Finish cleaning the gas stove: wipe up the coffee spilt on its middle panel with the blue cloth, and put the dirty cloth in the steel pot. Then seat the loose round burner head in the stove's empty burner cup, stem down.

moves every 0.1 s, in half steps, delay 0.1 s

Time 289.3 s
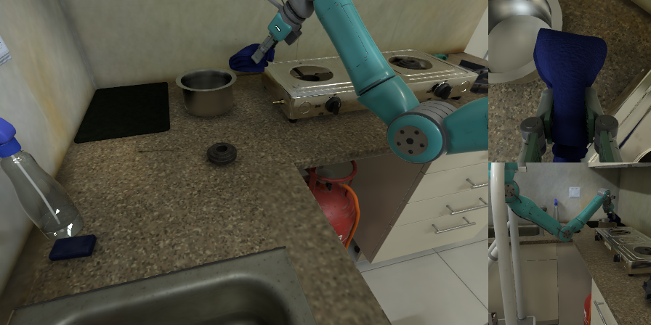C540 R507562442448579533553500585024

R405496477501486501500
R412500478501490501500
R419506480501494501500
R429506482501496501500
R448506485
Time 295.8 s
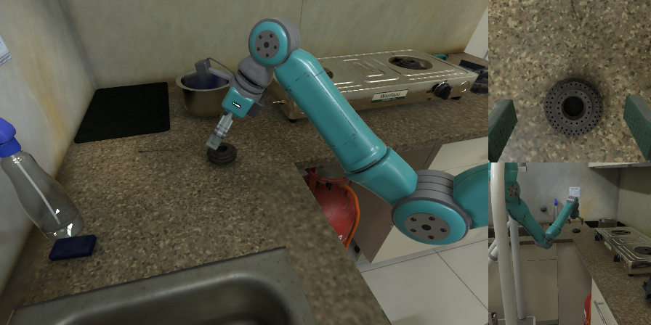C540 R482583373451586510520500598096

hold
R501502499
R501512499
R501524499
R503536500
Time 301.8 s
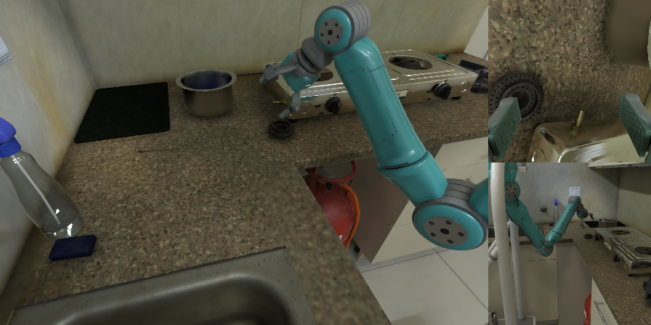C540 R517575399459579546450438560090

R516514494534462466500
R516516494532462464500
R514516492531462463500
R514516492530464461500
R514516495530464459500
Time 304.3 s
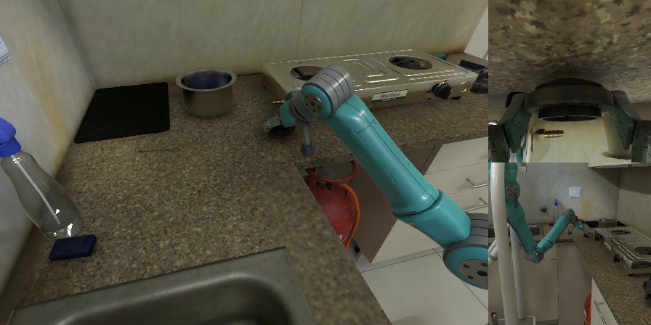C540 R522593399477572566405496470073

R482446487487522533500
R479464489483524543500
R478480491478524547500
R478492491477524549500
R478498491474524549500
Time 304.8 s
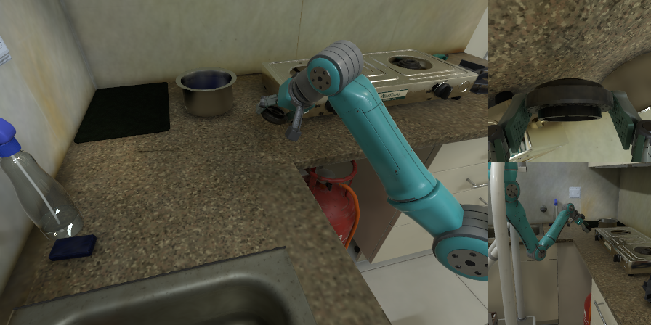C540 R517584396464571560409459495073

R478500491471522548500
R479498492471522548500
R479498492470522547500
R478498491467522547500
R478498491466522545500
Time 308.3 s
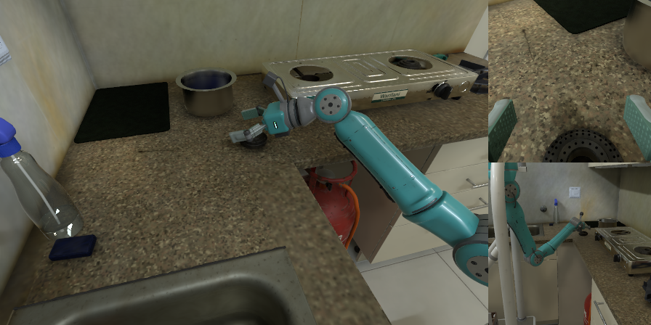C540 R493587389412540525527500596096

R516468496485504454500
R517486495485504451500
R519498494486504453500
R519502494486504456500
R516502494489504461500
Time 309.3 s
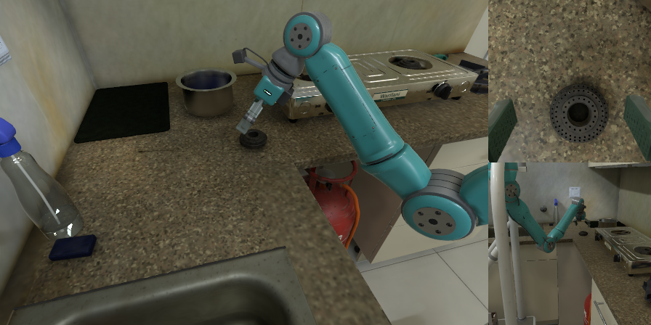C540 R500583387452586516532500595096

hold
hold
R501498499
R501500499
hold
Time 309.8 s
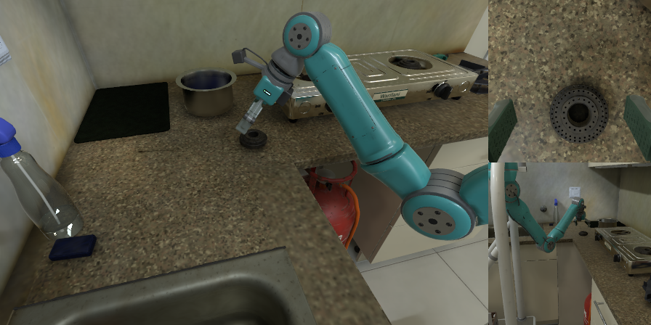C540 R500583387452586516532500595096

hold
hold
R506506500
R511516503500502500500
R515528505
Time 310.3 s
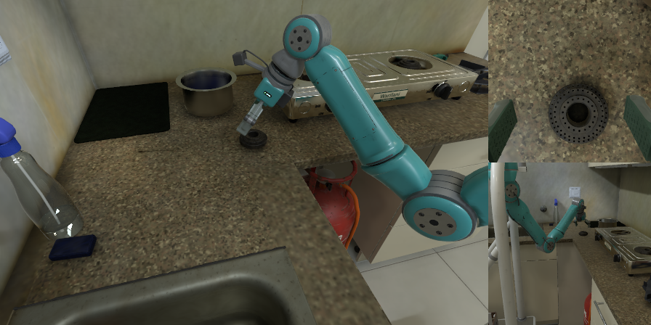C540 R500585388452587516532500595096

R517538506500502500500
R513542505500502500500
R507536502
R504528499
R503522497
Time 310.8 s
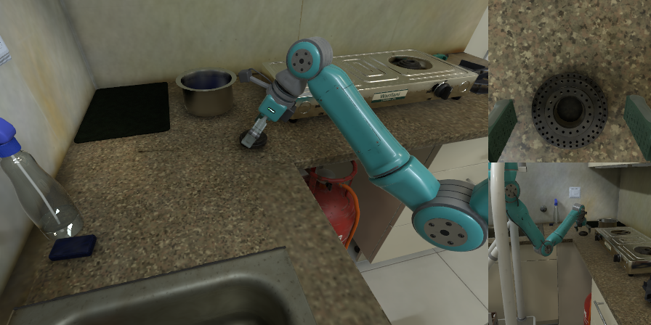C540 R503595389453587517534500594096

R501510499
hold
hold
R501498499500500500460
R501498499500500500460
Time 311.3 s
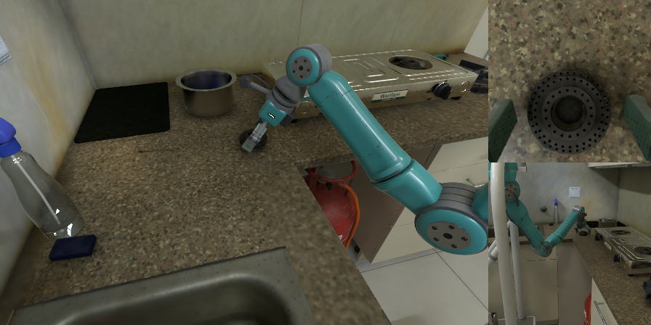C540 R503597389453587517534500594096

R501496499500500500460
hold
R501496499500500500469
hold
hold
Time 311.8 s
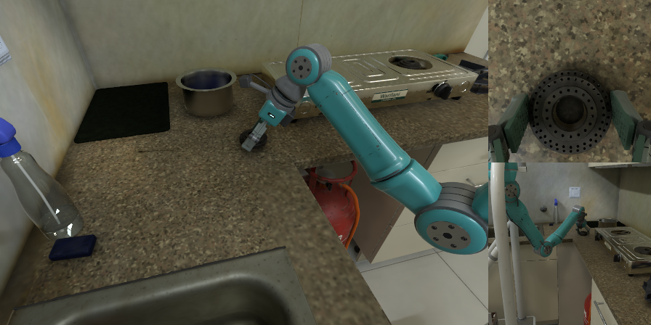C540 R503597389453587517534500594074

hold
hold
hold
hold
hold
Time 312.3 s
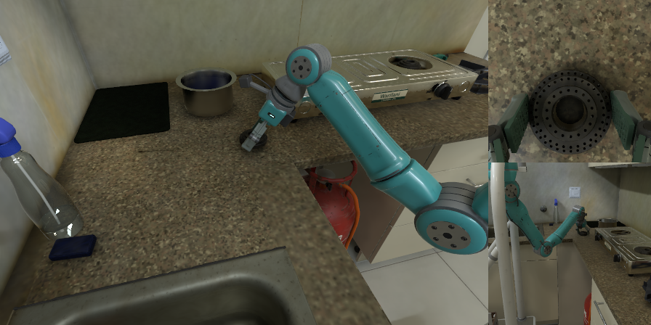C540 R503597389453587517534500594074

R501484499501500501500
R503468500
R504442502501500501500
R507420505500500503500
R514408515500502503500
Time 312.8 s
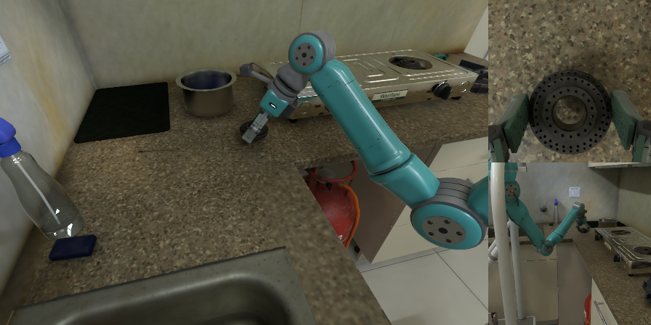C540 R503589390452586517534500594074

R522410526501506501500
R537426545501510501500
R549448564500512500500
R558470577500516500500
R563488583499518499500
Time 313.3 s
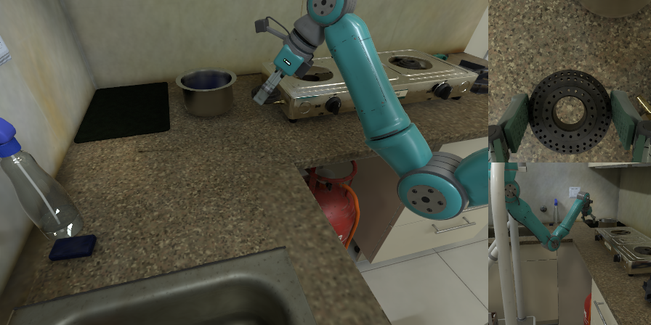C540 R513570402453585521541500591074

R565496585499518499500
R565496585501518499500
R565496585501518499500
R566496583501520499500
R566496583500520500500
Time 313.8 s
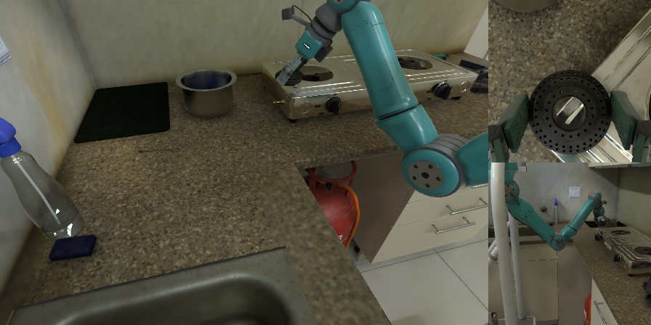C540 R530570426458586528556501583074

R563496583501518501500
R562498582503518500500
R559500576503518500500
R549506561501512499500
R535516544500508500500
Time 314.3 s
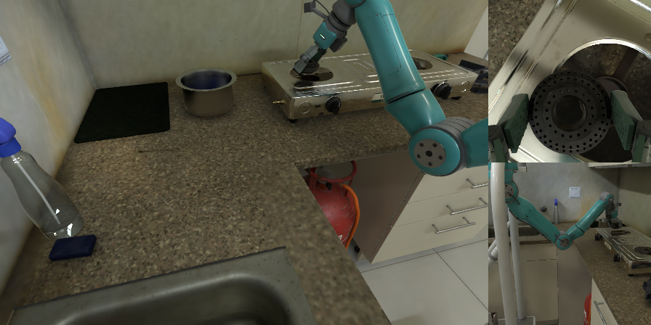C540 R547570448463586535569500572074

R522520526499504499500
R514518515
R507510505
R503502500
hold
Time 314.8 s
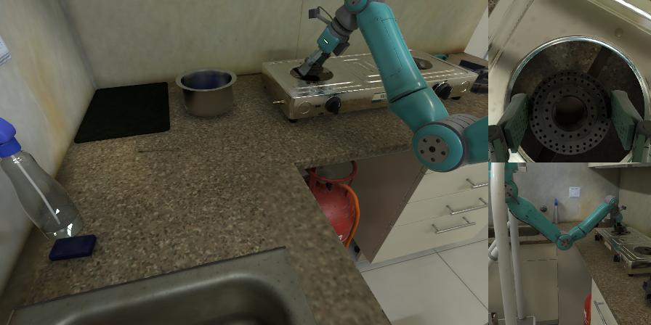C540 R551575454464587535571500571074

hold
hold
hold
R500494497
R499494496
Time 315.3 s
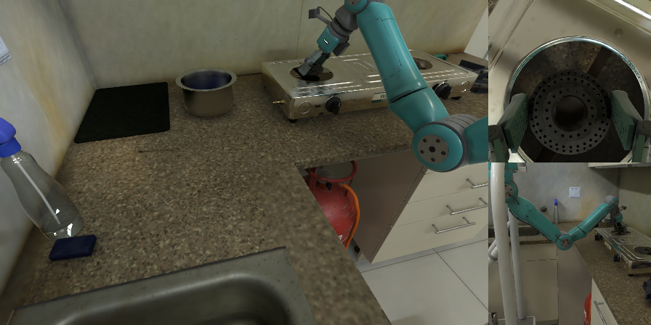C540 R551575454464587535571500571074

hold
hold
hold
R501500499
R504504502
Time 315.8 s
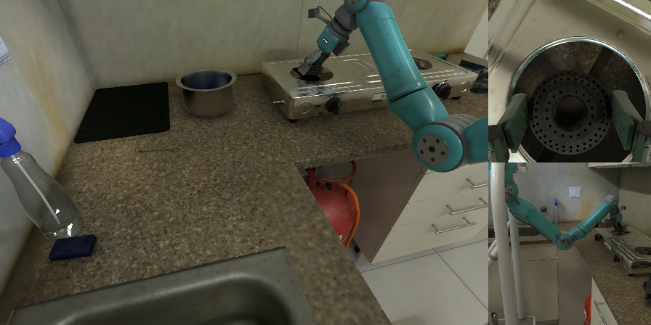C540 R551575453464587535571500571074

R506506503
R504506502
R504506502
R504506502
R504506502
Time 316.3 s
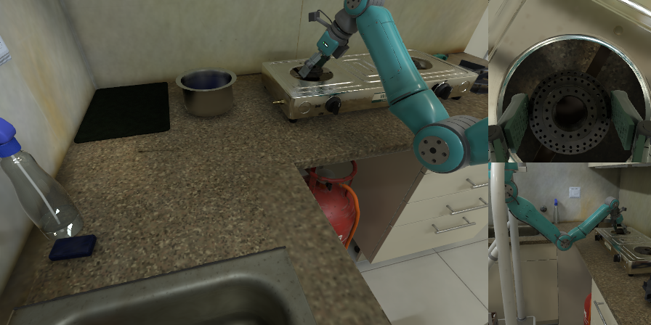C540 R552578455464587535571500571074

R504508502
R503508500
R501506499
R501506499
R501508499
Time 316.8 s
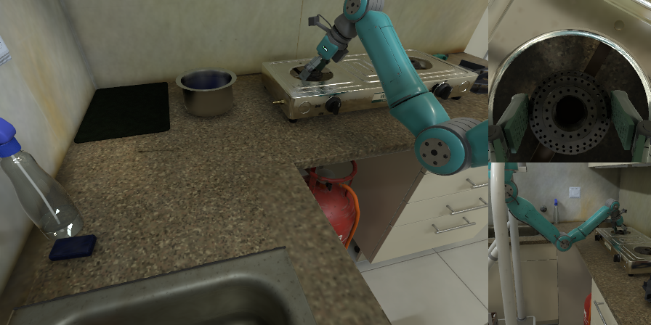C540 R552581455464587535571500571074

R501508499
R502506496
R501496499
hold
hold
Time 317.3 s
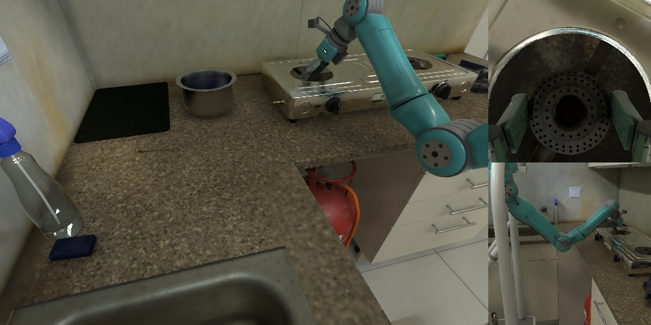C540 R552582455464586535571500571074

hold
hold
hold
R500498497500500500512
R502498496
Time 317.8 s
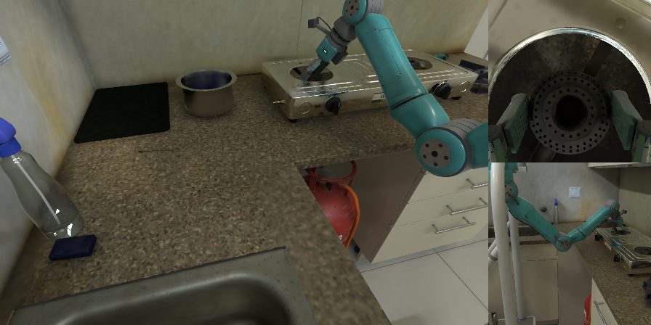C540 R552582455464587535571500571074

hold
hold
hold
hold
R501496499
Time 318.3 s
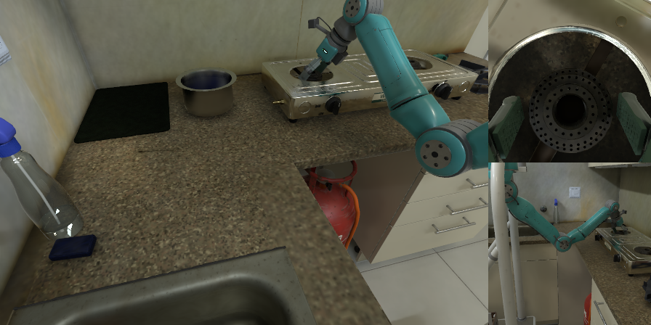C540 R552582455464587535571500571086

R501488499
R504476496503500503500
R506460492504500504500
R509446489504502504510
R515434486507502505500
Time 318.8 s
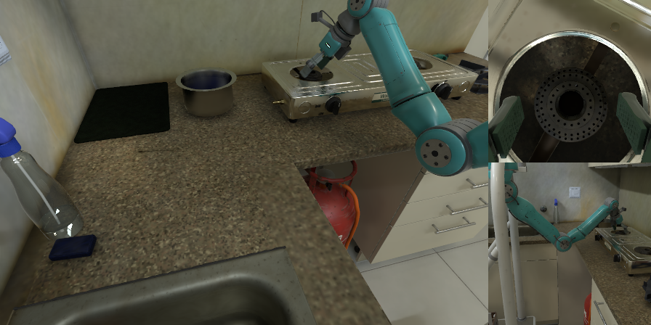C540 R553576454463585537571500571086

R522430480507502505500
R527430473504502504500
R529430470504502504500
R525444474503502503500
R516462482501502501500
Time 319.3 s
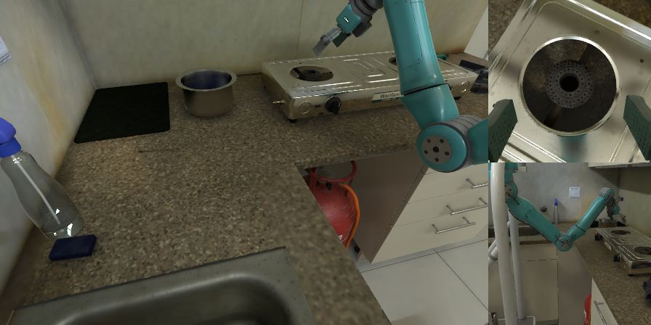C540 R559558448460581543572499569096

R509480492501502501500
R504492496
hold
hold
hold
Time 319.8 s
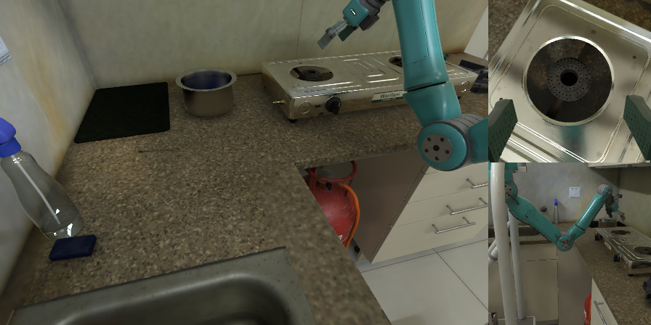C540 R561555446460581543573500568096

hold
hold
R501498499
hold
hold
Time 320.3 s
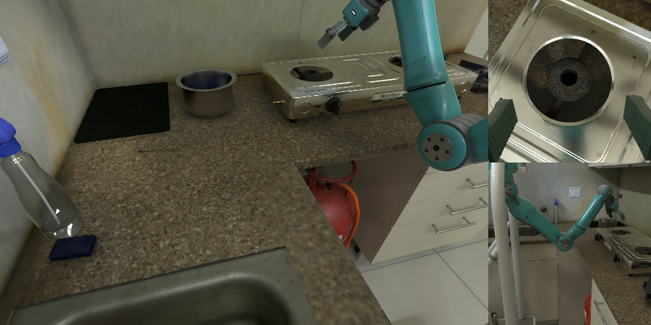C540 R561555446460581543573500568096

hold
hold
hold
hold
hold
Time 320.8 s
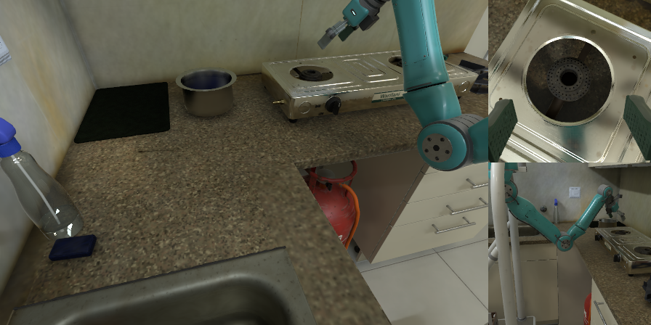C540 R561555446460581543573500568096

hold
hold
hold
hold
hold
